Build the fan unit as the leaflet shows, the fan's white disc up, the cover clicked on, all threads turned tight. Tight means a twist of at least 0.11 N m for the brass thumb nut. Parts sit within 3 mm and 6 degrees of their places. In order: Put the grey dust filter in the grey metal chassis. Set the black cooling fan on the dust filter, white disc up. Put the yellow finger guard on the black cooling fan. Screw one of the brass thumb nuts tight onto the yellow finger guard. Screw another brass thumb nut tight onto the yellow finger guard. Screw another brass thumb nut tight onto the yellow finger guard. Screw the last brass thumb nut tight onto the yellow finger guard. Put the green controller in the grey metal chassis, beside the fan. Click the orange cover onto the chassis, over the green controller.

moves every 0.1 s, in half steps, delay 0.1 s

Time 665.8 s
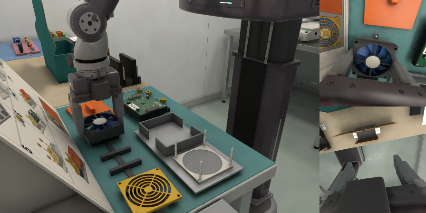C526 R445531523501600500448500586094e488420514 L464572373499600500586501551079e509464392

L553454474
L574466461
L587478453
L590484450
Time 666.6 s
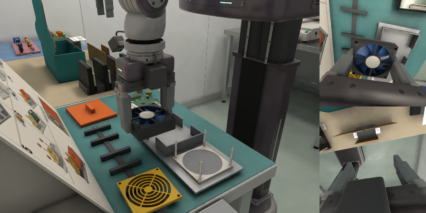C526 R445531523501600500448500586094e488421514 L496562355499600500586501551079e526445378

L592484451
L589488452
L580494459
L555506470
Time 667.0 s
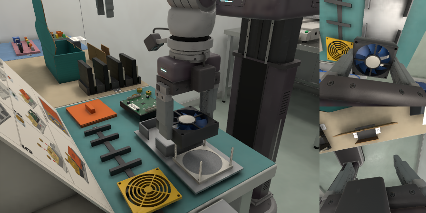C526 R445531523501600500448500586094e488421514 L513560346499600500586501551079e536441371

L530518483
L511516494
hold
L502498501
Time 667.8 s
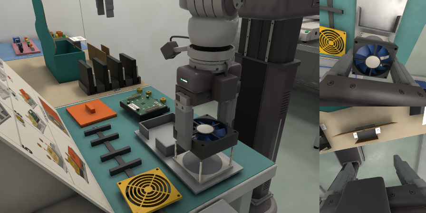C526 R445531523501600500448500586094e488421514 L517563343500600499586500551079e537443368

L501504503
L502506501
L502510501
L502512501
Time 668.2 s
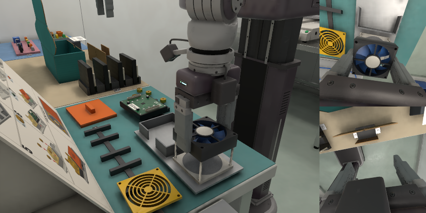C526 R445531523501600500448500586094e488421514 L517564343500600499586500551079e537444368

L502508501
L502502501
hold
hold
L502512501
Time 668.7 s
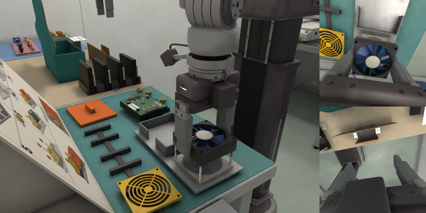C526 R445531523501600500448500586094e488421514 L517566344500600499586500551079e537446368

L502528501
L502534501
L502532501
L502522501
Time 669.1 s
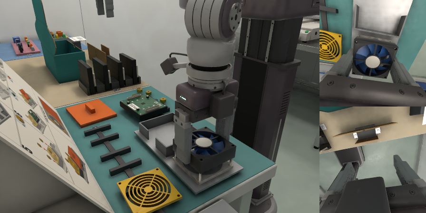C526 R445531523501600500448500586094e488421514 L517571344500600500586500551079e535451366

L502512501500500500515
hold
hold
hold
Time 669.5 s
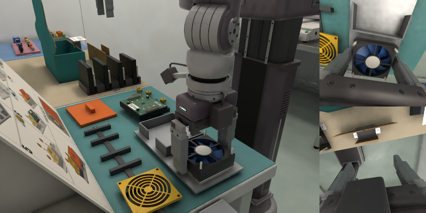C526 R445531523501600500448500586094e488421514 L517574344500600500586500551094e535453366

hold
hold
L502474501
L498450499
L485438489
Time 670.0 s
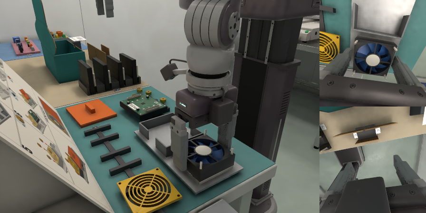C526 R445531522501600500448500586094e488421514 L517569343500600499586500551094e536449367

L467444476500502500500
L439466460502504501500
L419490446502506501500
L412506441500506500500
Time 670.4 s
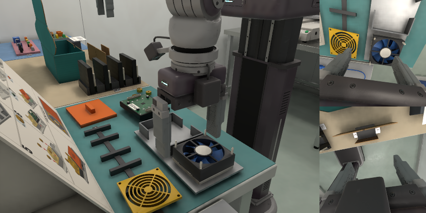C526 R445531523501600500448500586094e488421514 L505562336500600500587500549094e533449367

L418510444
L443518461499502502500
L470526478499502502500
L491520491
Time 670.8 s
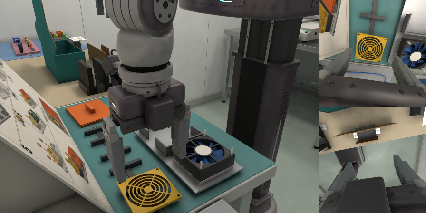C526 R445531522501600500448500586094e488420514 L493566327500600500588500547094e528462365

hold
hold
hold
L502518501
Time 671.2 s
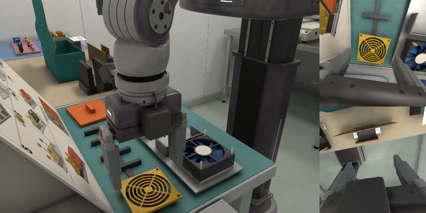C526 R445531523501600500448500586094e488421514 L492567327500600500588500547094e528463365

L502536501
L502546501
L500540500499502502500
L502526501
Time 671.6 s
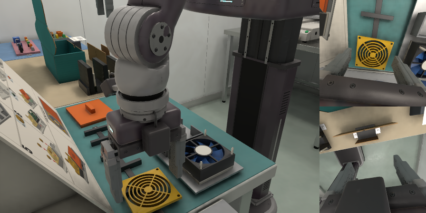C526 R445531523501600500448500586094e488421514 L492575327500600500588500547094e527471365

L502510501499502502481
L504502502500500500500
hold
L502500501
